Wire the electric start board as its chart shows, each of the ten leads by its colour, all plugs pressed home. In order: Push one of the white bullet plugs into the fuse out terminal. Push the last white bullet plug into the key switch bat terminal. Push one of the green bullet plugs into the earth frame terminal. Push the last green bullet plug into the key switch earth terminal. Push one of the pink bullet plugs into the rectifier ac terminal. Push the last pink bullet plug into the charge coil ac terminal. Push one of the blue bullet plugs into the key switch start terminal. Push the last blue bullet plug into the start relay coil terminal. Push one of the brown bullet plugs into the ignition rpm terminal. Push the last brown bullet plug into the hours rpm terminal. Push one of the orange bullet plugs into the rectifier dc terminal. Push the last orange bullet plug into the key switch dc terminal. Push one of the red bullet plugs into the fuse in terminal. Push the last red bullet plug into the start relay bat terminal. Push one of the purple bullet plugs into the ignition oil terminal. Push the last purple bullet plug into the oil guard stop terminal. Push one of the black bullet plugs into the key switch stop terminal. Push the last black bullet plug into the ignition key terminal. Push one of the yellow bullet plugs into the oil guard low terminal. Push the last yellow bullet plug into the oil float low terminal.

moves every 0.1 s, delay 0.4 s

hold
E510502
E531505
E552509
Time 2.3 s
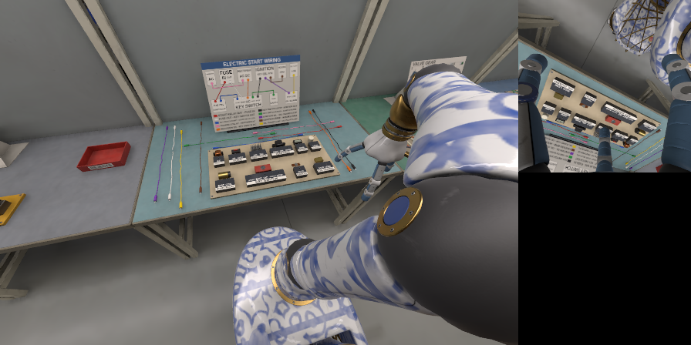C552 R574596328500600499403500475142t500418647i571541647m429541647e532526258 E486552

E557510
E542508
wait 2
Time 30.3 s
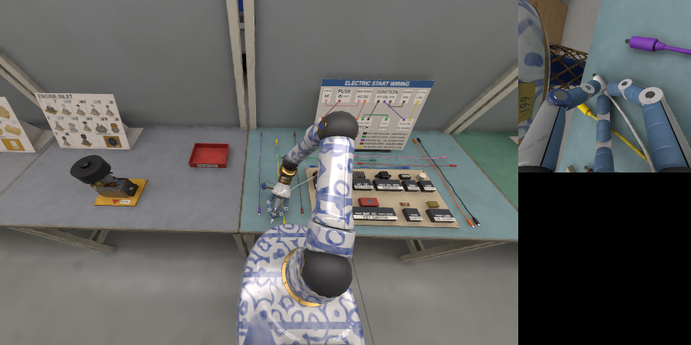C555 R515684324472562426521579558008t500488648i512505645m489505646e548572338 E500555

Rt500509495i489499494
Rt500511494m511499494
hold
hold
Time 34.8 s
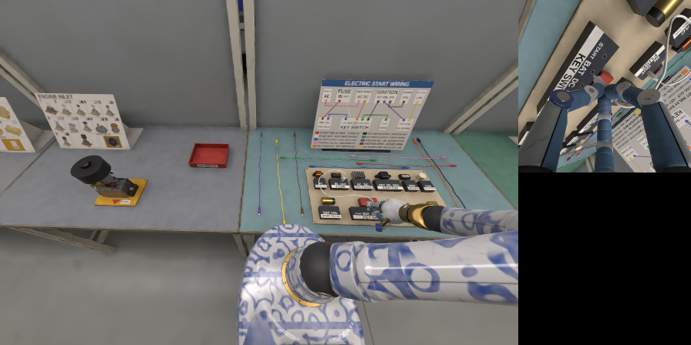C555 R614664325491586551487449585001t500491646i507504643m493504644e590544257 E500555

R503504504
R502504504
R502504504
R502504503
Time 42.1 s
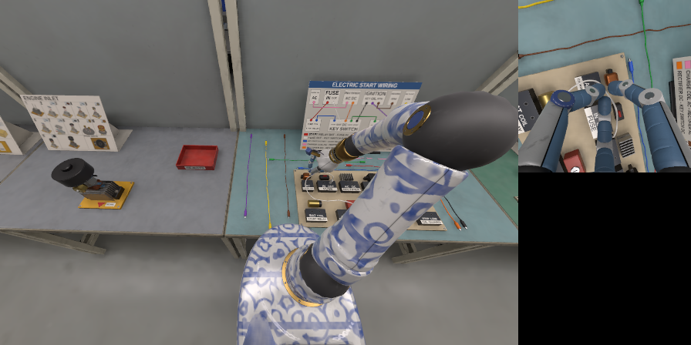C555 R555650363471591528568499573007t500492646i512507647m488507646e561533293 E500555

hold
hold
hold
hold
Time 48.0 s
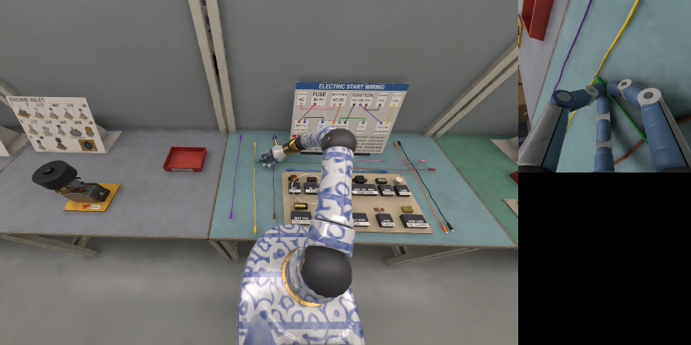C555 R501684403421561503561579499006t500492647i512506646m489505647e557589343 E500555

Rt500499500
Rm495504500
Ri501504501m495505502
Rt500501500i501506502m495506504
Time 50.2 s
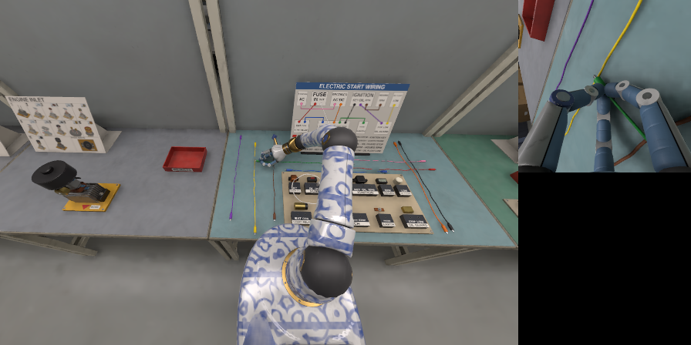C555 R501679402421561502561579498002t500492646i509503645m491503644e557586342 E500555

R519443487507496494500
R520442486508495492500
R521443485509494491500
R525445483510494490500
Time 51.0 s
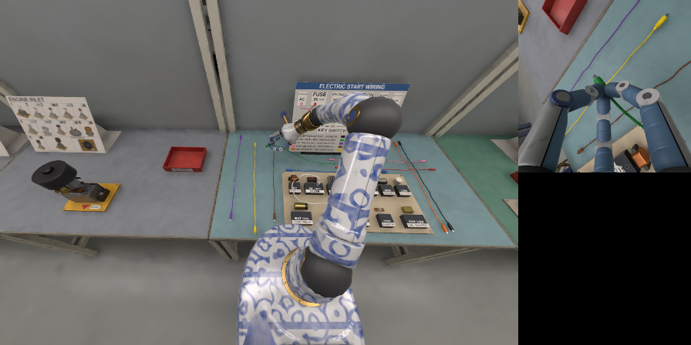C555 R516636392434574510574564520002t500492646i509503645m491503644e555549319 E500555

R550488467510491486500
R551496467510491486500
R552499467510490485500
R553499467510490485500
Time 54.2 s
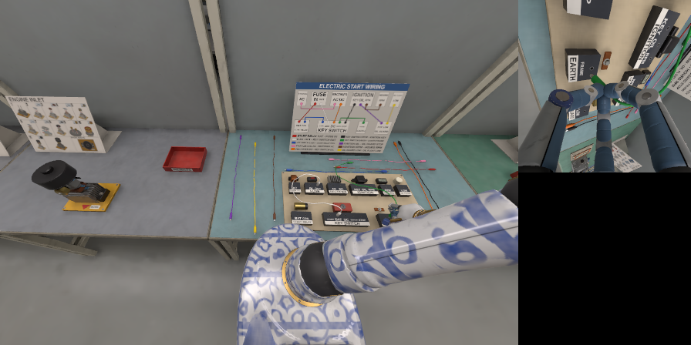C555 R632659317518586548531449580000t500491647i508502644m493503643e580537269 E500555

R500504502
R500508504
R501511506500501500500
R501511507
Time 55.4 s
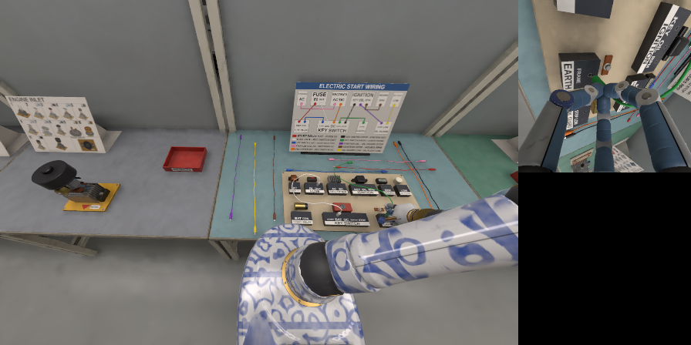C555 R634666321519586548531449580000t500491647i508502644m493503643e587542269 E500555

R501503498
R499503495t500503499
R498503493
R497503493
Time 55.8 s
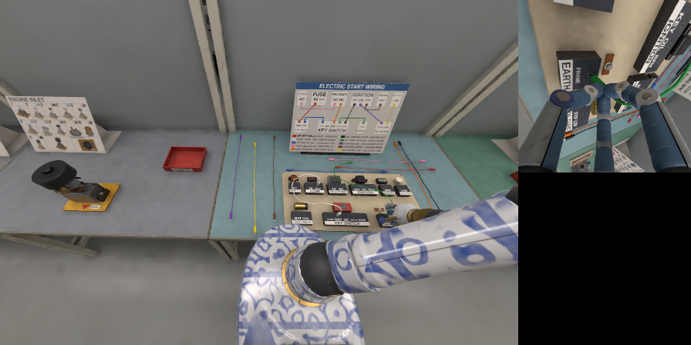C555 R636668321519586548531448580000t500491647i507503644m493503643e589544270 E500555

R498502495t500501500i489494493
hold
hold
hold
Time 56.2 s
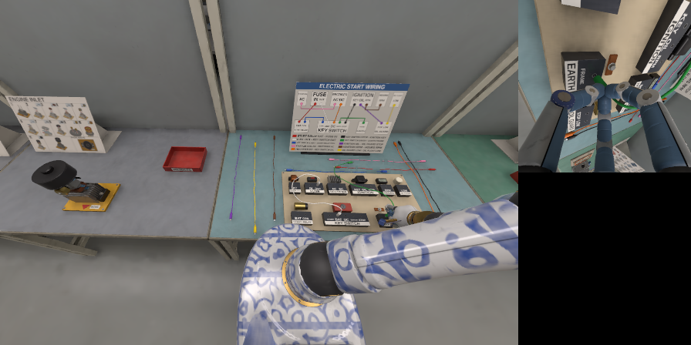C555 R635668319519586548531448580000t500492647i507504644m493504643e589544268 E500555

hold
R499505499
R499508497
R499509497
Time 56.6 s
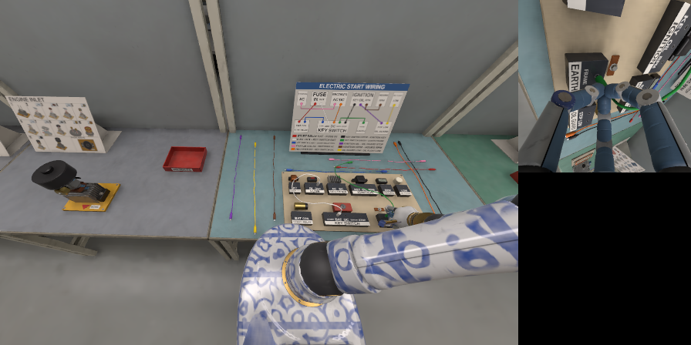C555 R635668319519586548531448580000t500492647i507504644m493504643e589543268 E500555

R499509499
R500509499t500500499
R500508499
hold
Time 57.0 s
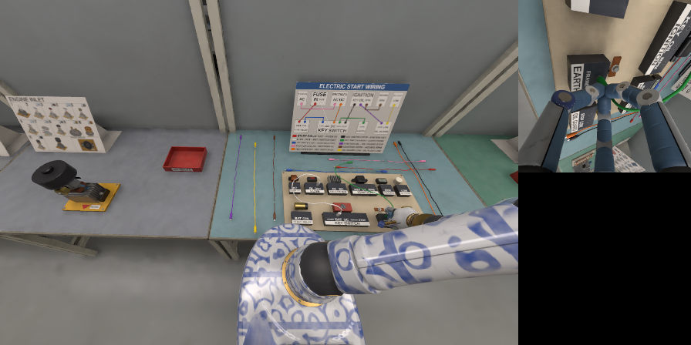C555 R635669318519585549531448579001t500492647i507504644m492504644e591544267 E500555

Ri491494494
R500503500
R501500501
R501496502
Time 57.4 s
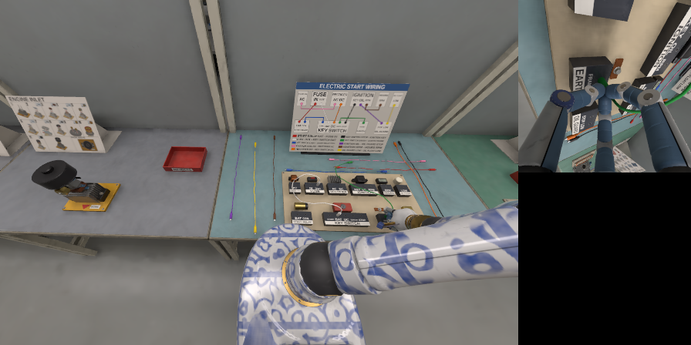C555 R635670318519585549531447579002t500492646i507506644m492505644e592545266 E500555

R500494501
R500494501t500501500
R500497500
hold
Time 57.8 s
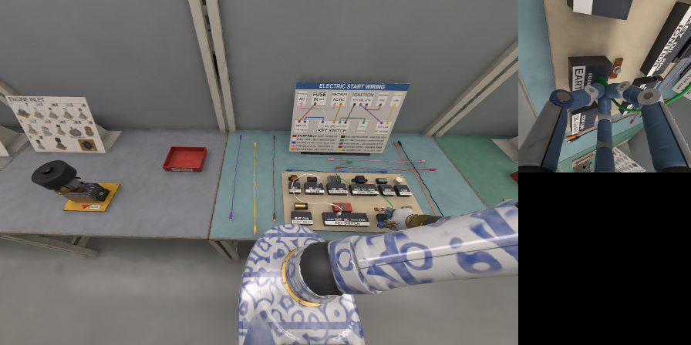C555 R635669318519586548531448580001t500491646i508503643m493503643e590544267 E500555

Ri491496495
Ri507504501m493504501
Ri509505501m491505501
Ri508505500m490505501
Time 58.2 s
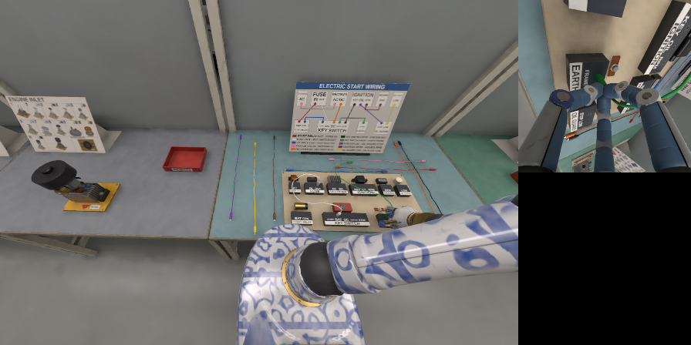C555 R635669319519586548531448580000t500491647i507502643m494503643e589544268 E500555

Ri504503502m496503502
Ri499501502m501500502
Ri497500502m503499502
Ri497499501
Ri498499501m502500501
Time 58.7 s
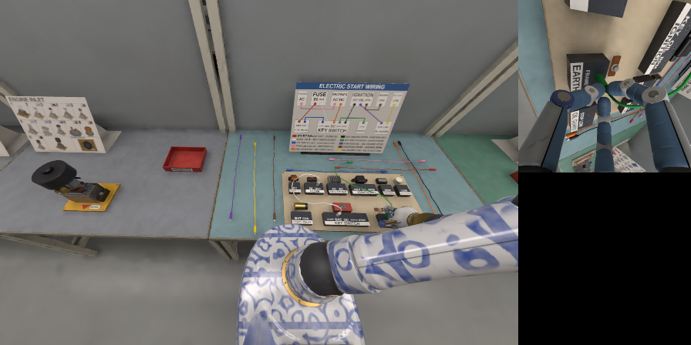C555 R635669318519586548531449580011t500492646i515507644m485507644e589544268 E500555

hold
hold
hold
R499496499
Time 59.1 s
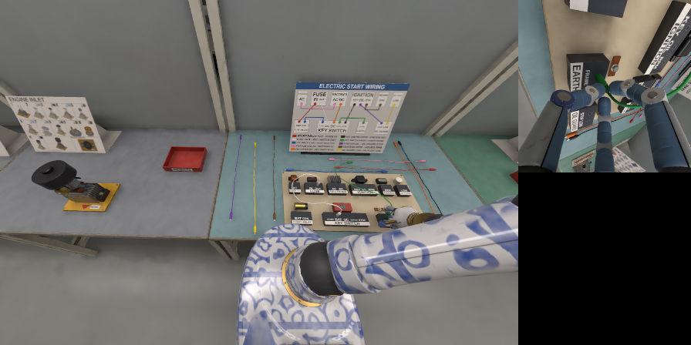C555 R635669318519586548531449580008t500492646i512507646m488507646e589544268 E500555

R498491498
R497483497
R495478500499499500500
R492482519494494498500
R490490539487487497500
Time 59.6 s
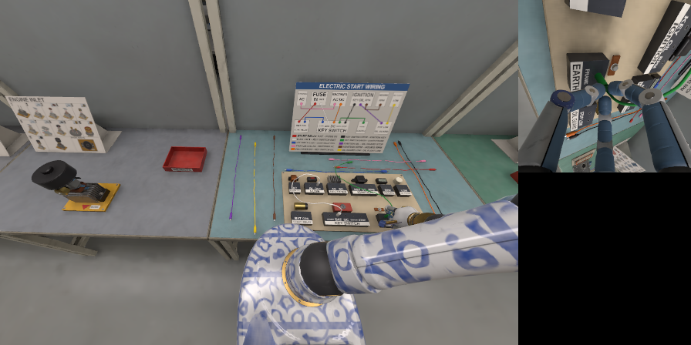C555 R635667318519586548531448580007t500492646i512507647m488507647e588542268 E500555

R490498550482479495500
R490502549479475494500
R491503546479472493500
R491503544480470492500
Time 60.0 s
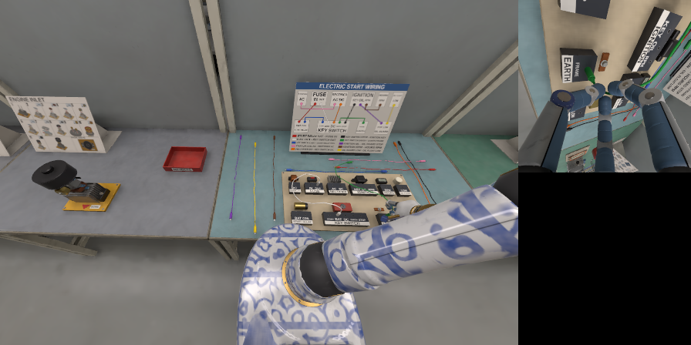C555 R631660325517589542522455587007t500492646i512507647m488507647e579538278 E500555

R491504542483469489500
R490505541486468487500
R490504540487468486500
R490504538487468485500
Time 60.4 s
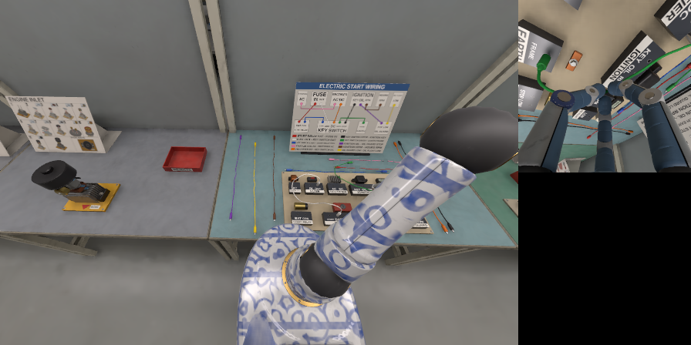C555 R627661344513597520481483597007t500492646i512507647m488507647e571542301 E500555

R490504538488468484500
R490505538488469483500
R490505539487470482500
R489505540486471482500
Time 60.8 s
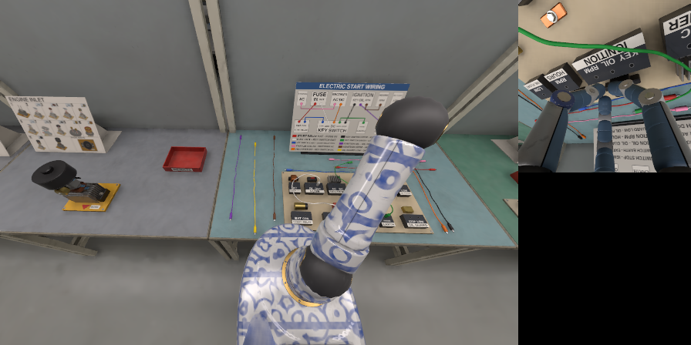C555 R623663362528596509433513574007t500492646i512507647m488507647e562548315 E500555

R489505541486472482500
R489506542485473481500e460533529
R488508545485475481500e461540528
R488511545486479483500e469542524
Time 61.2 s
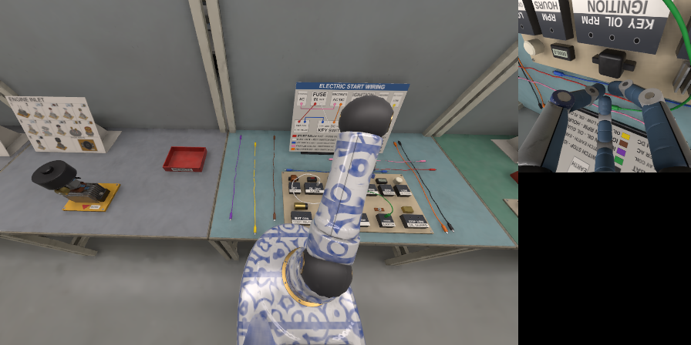C555 R620665377545589508417539539007t500492646i512507647m489507647e549556328 E500555

R492519532490486488500e481539519
R496525519495493494500e490533514
R499522508499497498500e496523509
R500514502500499499500e498512504
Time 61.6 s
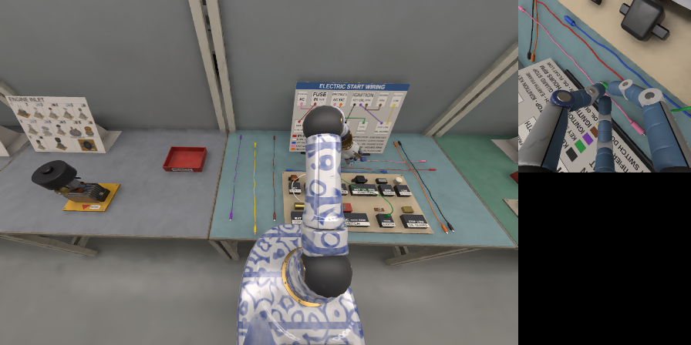C555 R616668396564577509423564497007t500492646i512507647m488507647e535571339 E500555

hold
hold
hold
hold
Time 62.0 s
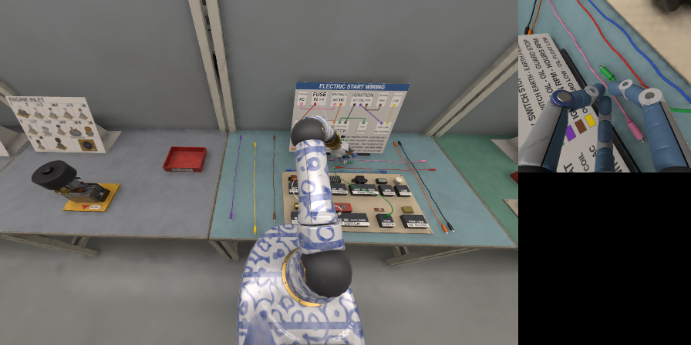C555 R614676401567573510428568489007t500492646i512507647m489507647e532581343 E500555

hold
R501500499
hold
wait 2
R502501500500500499500
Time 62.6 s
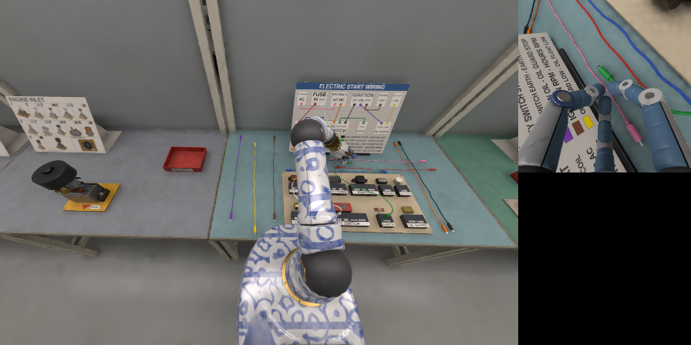C555 R614676401567573510428568489007t500492646i512507647m489507647e532582343 E500555

R504504500500500498500
R506508500501499494500
R508511500502499491500
R508513501502499490500
R509513501501499492500
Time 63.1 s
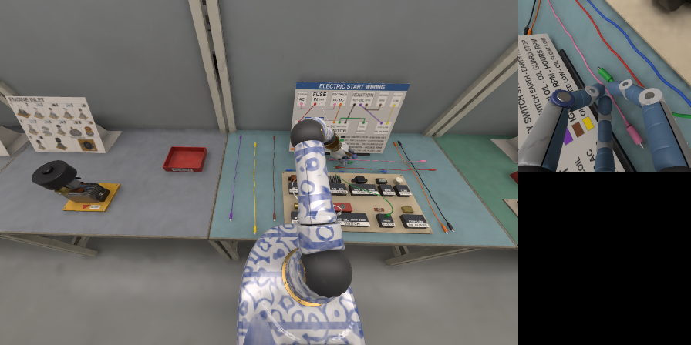C555 R616677401568572510429569489007t500492646i512507647m489507647e532583343 E500555

R507512500501499495500
R504510500
R501507500
R501504500
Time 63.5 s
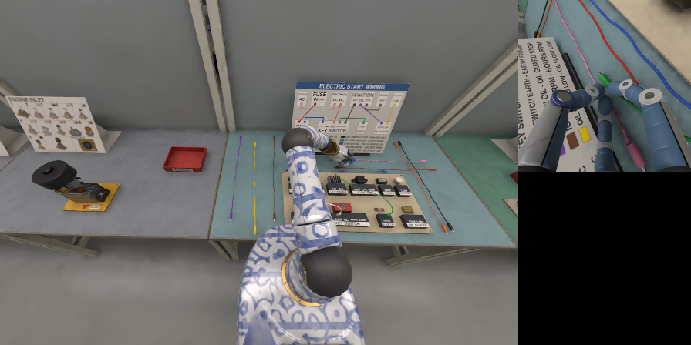C555 R620683401577563513438578490007t500492646i512507647m489507647e526594346 E500555

R501504500i499503501
Ri499505501
Ri499508501m498503501
Ri499510501m499503501
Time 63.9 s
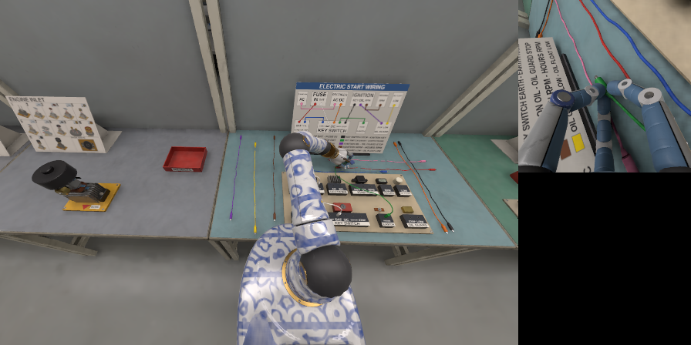C555 R620684401578562514439579490006t500492646i512505646m489505646e526598346 E500555

Ri490502497m510496495
Rt500501501i482494490m516492490
Rm516492489
Rt500502500m517494489
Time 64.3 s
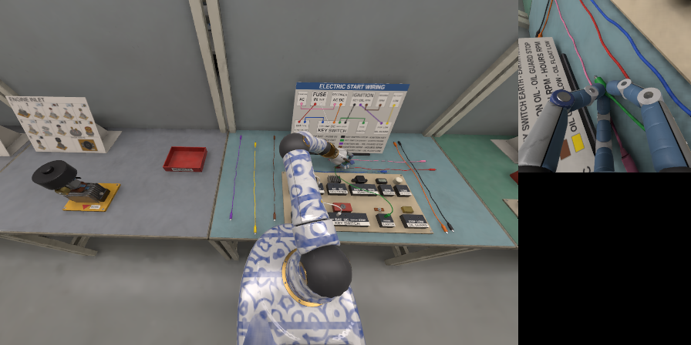C555 R620684401578562514439579490006t500492647i512505646m489505646e526598346 E500555

Rt500504497i486497491m516496490
Rt500506496i486498492
Rt500508494
Rt500510493m516497491
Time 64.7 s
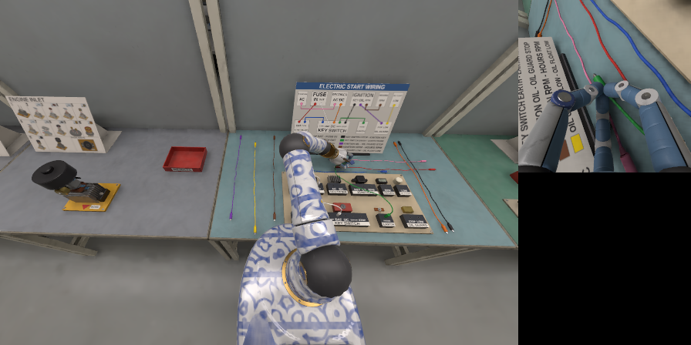C555 R620685401578562514439579490001t500490649i508502644m492501644e526598346 E500555

Rt500511493
hold
hold
hold
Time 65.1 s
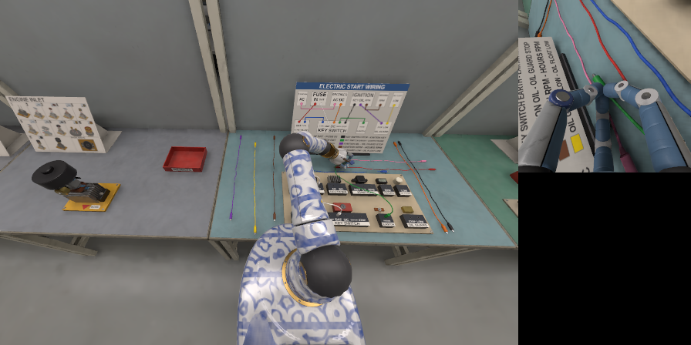C555 R620685401578562514439579490000t500491646i508502644m492501643e526598346 E500555

hold
R501498499
R501493499
R501482499t500499502
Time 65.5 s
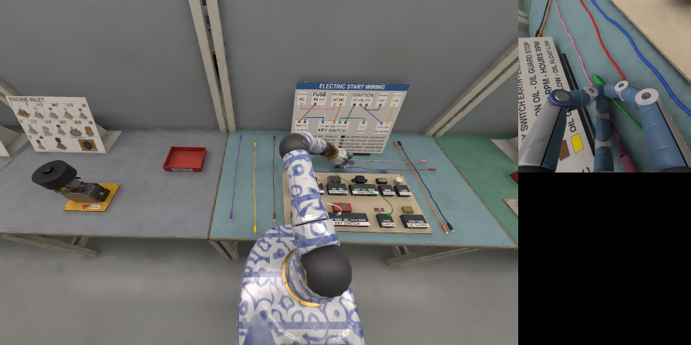C555 R620685401578562514439579490000t500492645i508502644m492501644e526598346 E500555

R500471499
R499459495501501503500
R499449492503502507500t500501500
R499441488506504511500t500502499
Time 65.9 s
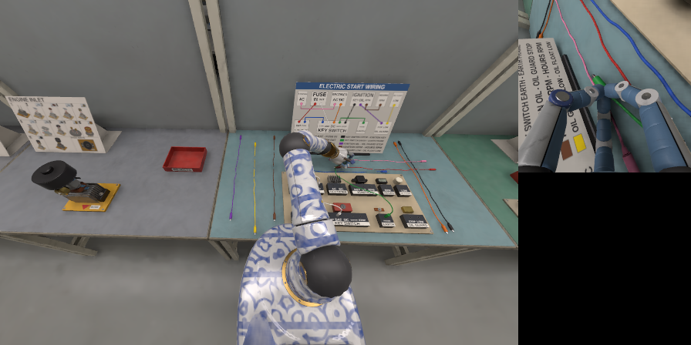C555 R621681401578562514439579490000t500492645i508503644m493503644e526595346 E500555

R499437486508505514500t500503498
R499436483509506517500
R499438480509507519500e533439452
R497443473509508521500
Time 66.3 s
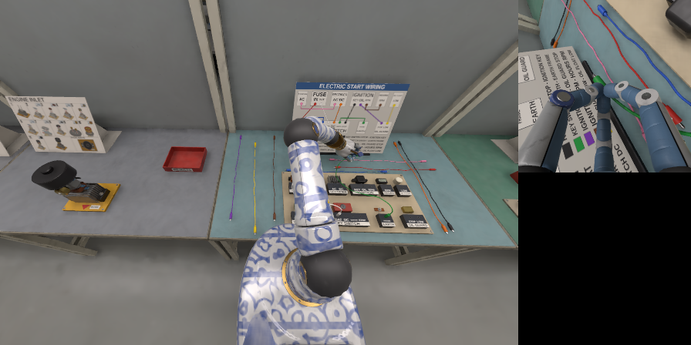C555 R620658397570569515430572497000t500491647i508503644m493503644e529573339 E500555

R494449465509508522500
R492461454509509523500t500501500
R491473445508510525500
R490486441507510526500
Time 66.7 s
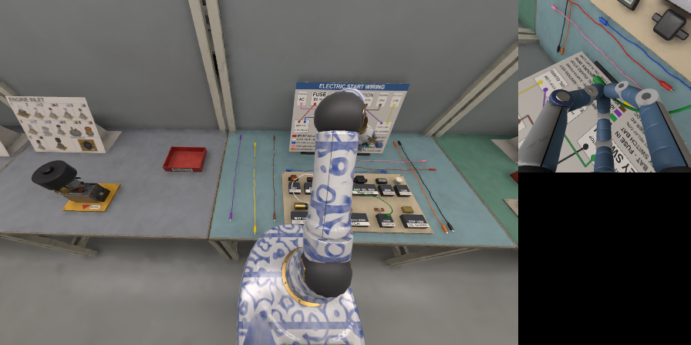C555 R618636389554582519416553512000t500491646i507503644m493503644e542546319 E500555

R489494440506510526500t500502500
R489498439506510526500t500503499
R489501439505510525500t500504499
R489506439503510525500
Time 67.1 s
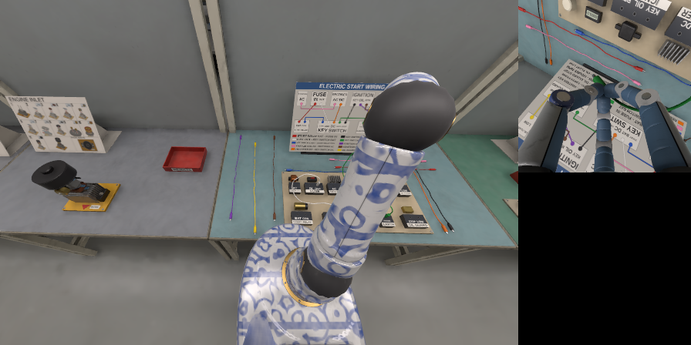C555 R613624365524594525406515531000t500491647i507503644m493503644e550532295 E500555

R489513441502510525500
R490526446501509523500
R492540452500508522500
R494551465500507520500e539517522
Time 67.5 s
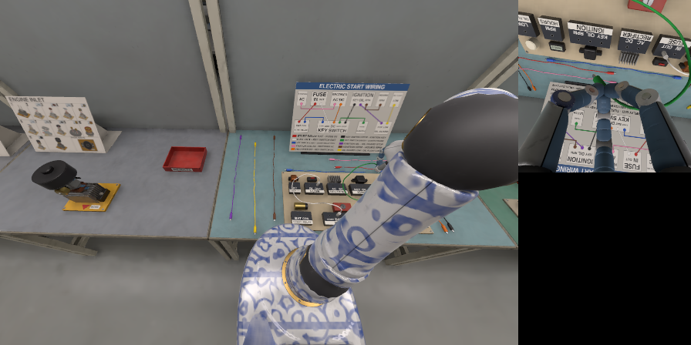C555 R608625339494595530413481544000t500492647i507503644m493503644e552528281 E500555

R496557475499507518500
R497553483499505513500
R498543488499503508500
R499528494499501504500
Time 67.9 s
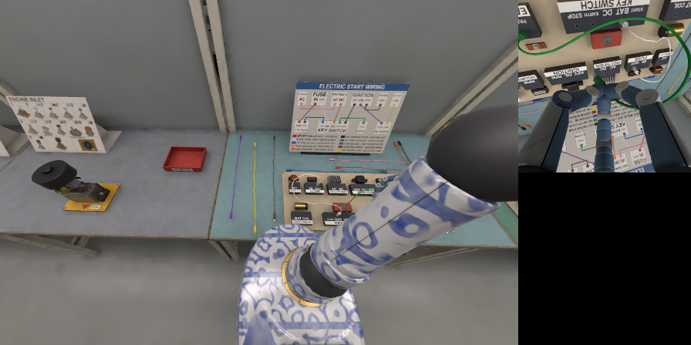C555 R604640323472590534426458553000t500492647i507503644m493503644e562531283 E500555

R500515498
R500506499
hold
hold
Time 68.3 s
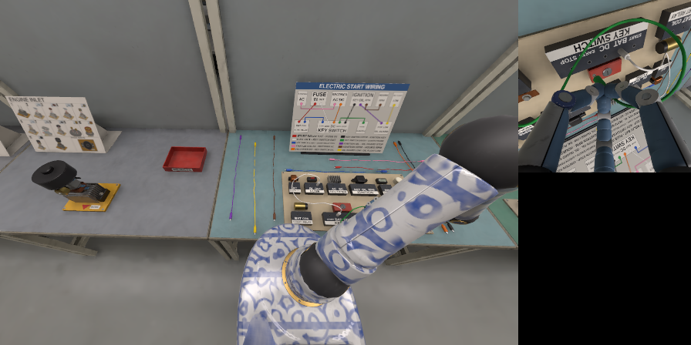C555 R603659317461586534436448557000t500492647i507503644m493503644e577540290 E500555

hold
hold
hold
hold
hold
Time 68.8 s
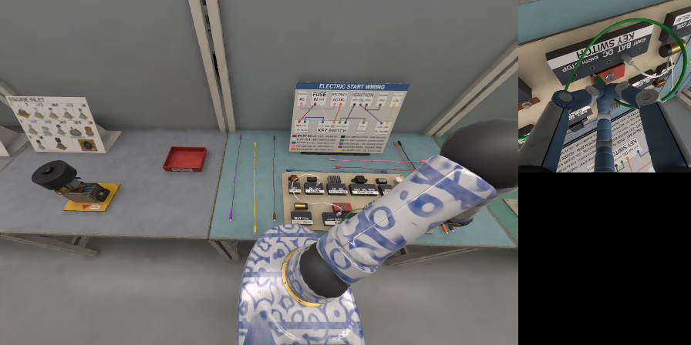C555 R603660317461586534436449557000t500492647i507503644m493503644e578541291 E500555

R498504501
R497508501
R496511501500501500500
R496512502
R498509503
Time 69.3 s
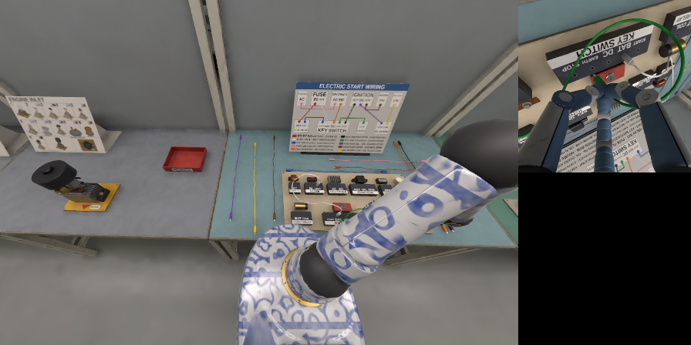C555 R603660317461586534436449557000t500492647i507503644m493503644e578541291 E500555

R499505504
R499504504
R499504504
R500504504
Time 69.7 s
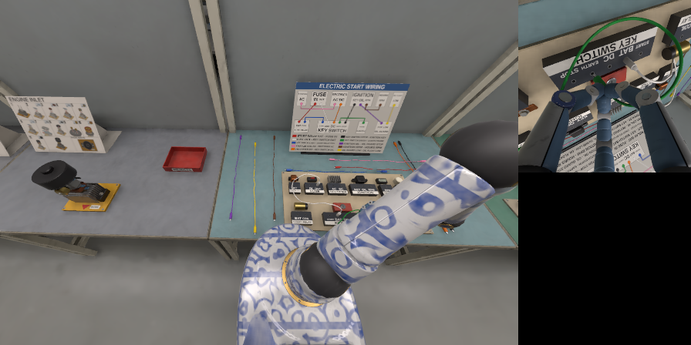C555 R601665318461586534436448557000t500492647i507503644m493503644e580543292 E500555

R500504504501500500500
R499504505
R499504504
R501503501
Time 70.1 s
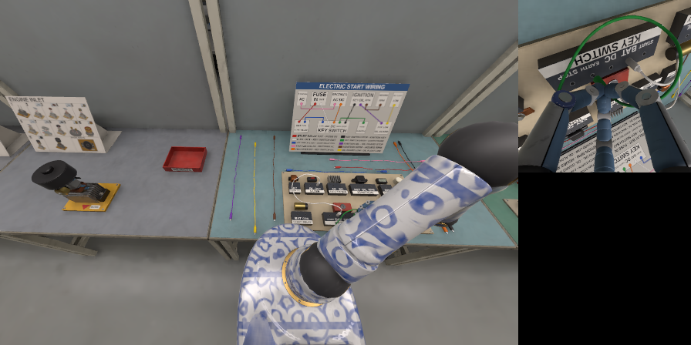C555 R601667320462586534436449557000t500492647i507503644m493503644e581544293 E500555

R503503498t500500499
R504503496
R504503495t500500498
Rt500500499
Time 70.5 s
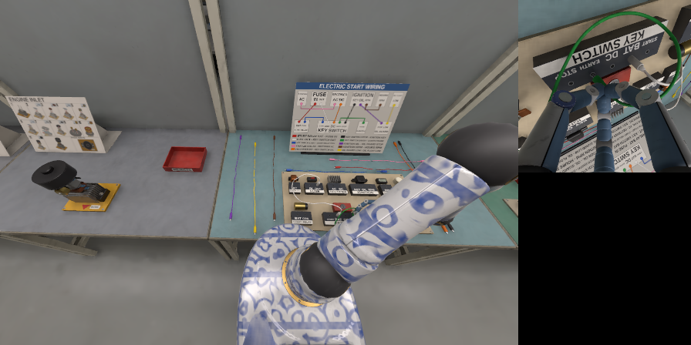C555 R601668322461585535436448557000t500492647i507504644m493503644e582546294 E500555

Rt500501500
hold
hold
hold
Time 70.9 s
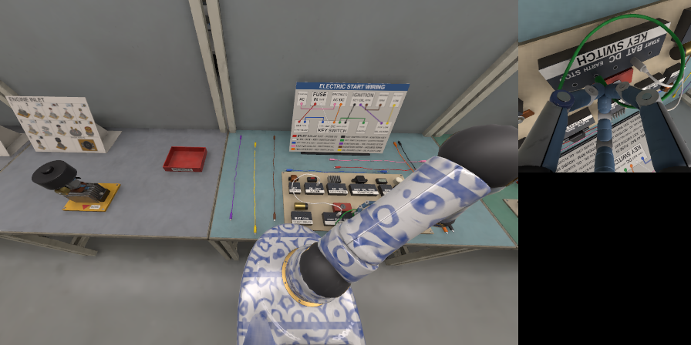C555 R602669320461585535436448557001t500491646i507504644m493504644e584546294 E500555

hold
hold
R502505499
R502508498
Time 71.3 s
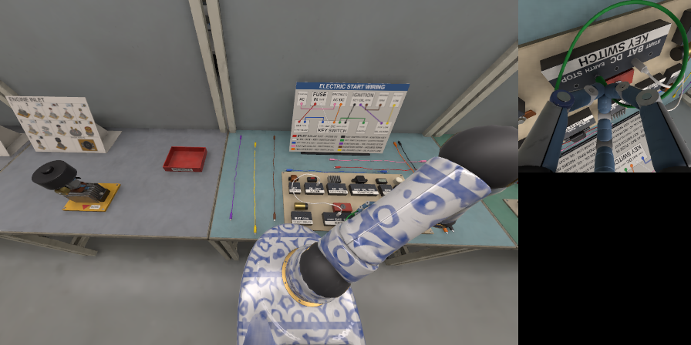C555 R602669320461585535436448557001t500491647i508504644m493504644e584546294 E500555

R502509498
R501509499
R501507499
R501508499m513494492
hold
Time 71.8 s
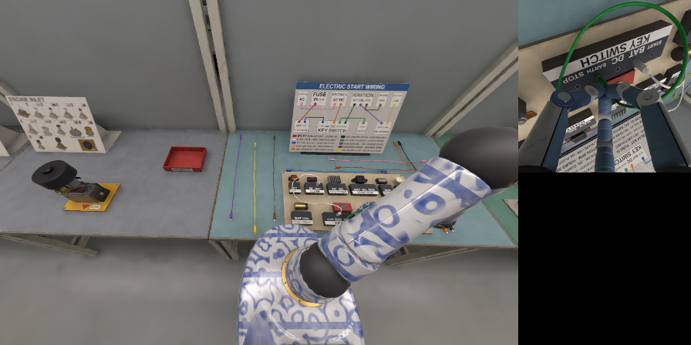C555 R603670320461585535436447556001t500492647i508505644m493505644e585547294 E500555

hold
R499504501i490494494
R499500502
R499497502
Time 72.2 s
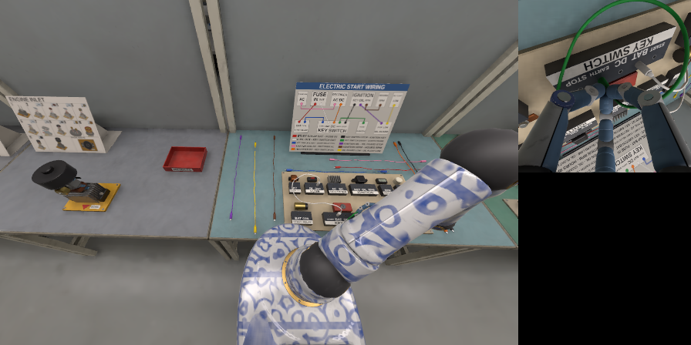C555 R603671320461585536436447556003t500492647i508508645m493507645e586548294 E500555

R499494501
R499495500
hold
Ri490498495
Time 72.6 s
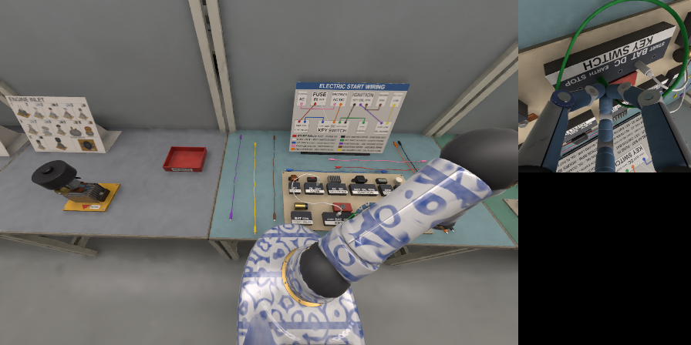C555 R603670320461585535436448557001t500492647i508505644m493504644e585547294 E500555

Ri490497495
Rm512495492
Ri506504500m494503501
Ri508505500m491505501
Ri507505499m492505500
